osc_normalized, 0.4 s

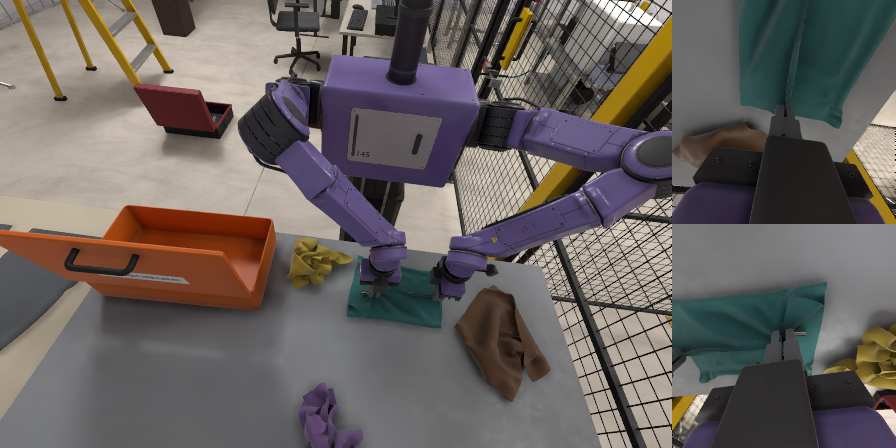R 360 20 905, 1 0 -100, 10 -99 0, 7. L 344 193 903, 0 0 -100, -100 0 0, 2. Base. Camera 748 -62 1657, -62 -5 -78, -14 99 4

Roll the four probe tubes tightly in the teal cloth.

[-0.016, -0.009, -0.003, -0.001, 0.001, -0.015, 0.86, 0.000, 0.000, 0.000, 0.000, 0.000, 0.000, 1.00, 0.000, 0.000, 0.000]
